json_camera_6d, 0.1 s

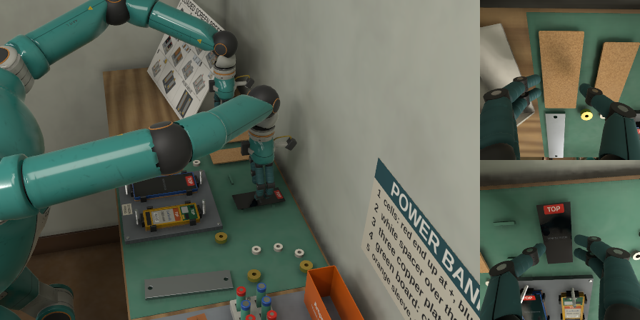R 46 63 1325, -2 81 58, 24 57 -79, 43, tips 0 -31 145, 12 30 147, -12 29 147. L -44 -109 1559, -1 82 58, 20 57 -80, 59, tips 0 39 145, 12 -37 147, -12 -37 147. Base. Camera 1690, 1 -82 -58
{"right": {"position": [0.046, 0.063, 1.325], "rotation": [0.971, -0.126, 0.202, 0.237, 0.571, -0.786], "gripper": 0.043, "thumb": [0.000, -0.031, 0.145], "index": [0.012, 0.030, 0.147], "middle": [-0.012, 0.029, 0.147]}, "left": {"position": [-0.044, -0.109, 1.559], "rotation": [0.979, -0.105, 0.173, 0.202, 0.566, -0.799], "gripper": 0.059, "thumb": [0.000, 0.039, 0.145], "index": [0.012, -0.037, 0.147], "middle": [-0.012, -0.037, 0.147]}, "base": [0.000, 0.000, 0.000]}

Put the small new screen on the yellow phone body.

{"right": {"position": [0.047, 0.071, 1.333], "rotation": [0.962, -0.147, 0.231, 0.273, 0.566, -0.778], "gripper": 0.043, "thumb": [0.000, -0.031, 0.145], "index": [0.012, 0.030, 0.147], "middle": [-0.012, 0.030, 0.146]}, "left": {"position": [-0.044, -0.109, 1.559], "rotation": [0.979, -0.106, 0.173, 0.202, 0.566, -0.799], "gripper": 0.059, "thumb": [0.000, 0.039, 0.145], "index": [0.012, -0.037, 0.147], "middle": [-0.012, -0.037, 0.147]}, "base": [0.000, 0.000, 0.000]}
